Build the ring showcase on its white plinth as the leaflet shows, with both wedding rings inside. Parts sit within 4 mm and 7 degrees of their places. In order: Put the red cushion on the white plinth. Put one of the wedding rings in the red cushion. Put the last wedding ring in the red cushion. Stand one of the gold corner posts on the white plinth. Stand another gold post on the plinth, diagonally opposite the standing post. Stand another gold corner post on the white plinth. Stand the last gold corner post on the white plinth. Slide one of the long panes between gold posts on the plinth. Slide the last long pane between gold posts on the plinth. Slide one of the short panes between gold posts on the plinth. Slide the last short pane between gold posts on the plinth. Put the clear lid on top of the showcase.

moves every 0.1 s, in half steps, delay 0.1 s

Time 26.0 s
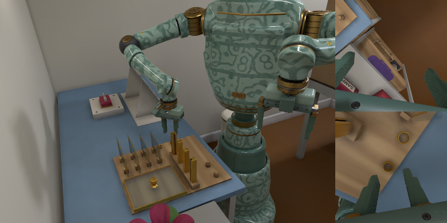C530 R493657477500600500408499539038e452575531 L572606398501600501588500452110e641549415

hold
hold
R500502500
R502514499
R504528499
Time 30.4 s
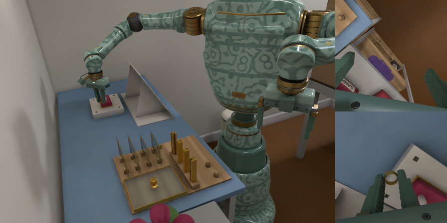C530 R404646542500600501408500539021e454559583 L572606399501600501588500452110e641549415

R482486611e525492546 Le498500501
R483488610
R486498600
R489508591
R491520559
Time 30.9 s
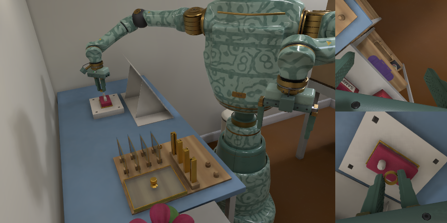C530 R399643570500600501408500539021e460556593 L572606399501600501588500453110e641549415

R497526529
R499518509
hold
hold
hold
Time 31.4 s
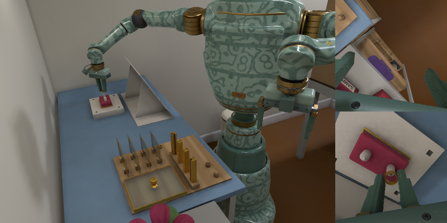C530 R398648576500600501408500539021e459557593 L572606399501600501588500453110e641549415

hold
R502512499
R502526499
R500532500
R501530502
R501524502
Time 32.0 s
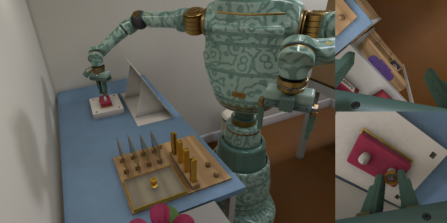C530 R398652576500600501408500539021e458558591 L572606399501600501588500452110e641549415

R501520502
hold
hold
hold
R500502500500500500517
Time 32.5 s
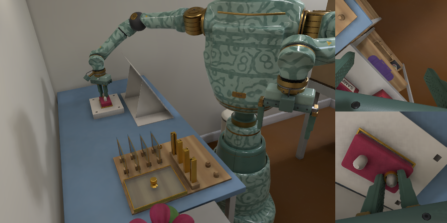C530 R398656576500600501408500539021e457559588 L572606399501600501588500452110e641549415

hold
hold
hold
R501494502
R503476501
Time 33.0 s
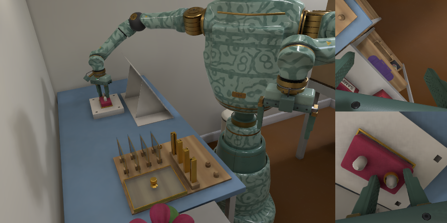C530 R398656576500600502408499538038e457559588 L572606399501600501588500453110e641549415

R501458497
R501452487
R503454469
R503466438498500501500
R503480410498502501500
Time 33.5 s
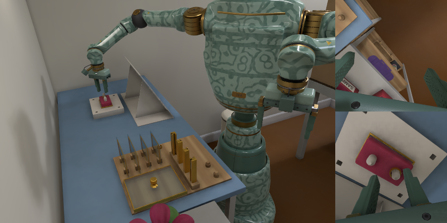C530 R399647573500600501408499539038e459557592 L572606399501600501588500453110e641549415

R503488393498504501500
R505490388496504501500
R511492386496504501500
R520492389494506502500
R531490393494506502500
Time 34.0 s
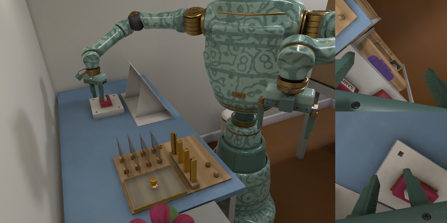C530 R400644546499600499409499541038e455558585 L572606399501600501588500452110e641549415

R543490397494506502500
R554490403496506501500
R563490408496506501500
R568488411494506502500
R570490412494506502500
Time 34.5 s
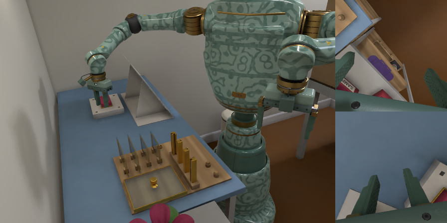C530 R414641516496600495412499547038e452559578 L572606399501600501588500452110e641549415

R570490412494506502500e486498465
R571490414496506501500e487500456
R571486414496506501500e487502451
R575492418496506501500
R581490422494506502500
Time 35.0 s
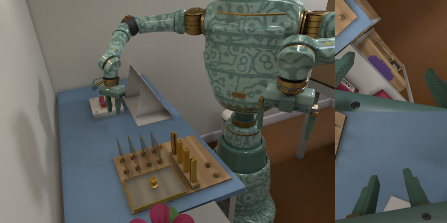C530 R431639495494599491414499551038e449560568 L572606399501600501588500453110e641549415

R590490434494506502500
R596490444494506502500
R601492456496506501500
R604492465496506501500
R603496472496506501500e499504449
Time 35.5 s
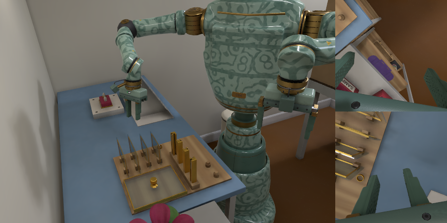C530 R457636478490599487418499557038e447562555 L572606399501600501588500453110e641549415

R592506476496506501500e501506448
R578520480496504501500
R561540484496504501500
R546558490
R527572493498502501500
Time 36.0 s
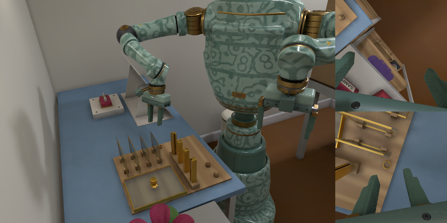C530 R478642472488598484420500560038e448566542 L572606399501600501588500452110e641549415

R514576497
R504562500
R501544502
R500522500
hold
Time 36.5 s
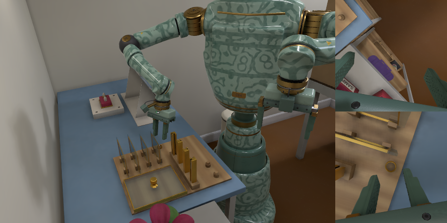C530 R481657472488598484420500561038e450575537 L572606399501600501588500452110e641549415

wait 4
R501498502
hold
hold
hold
R499514496500502500500
R497530493499502498500
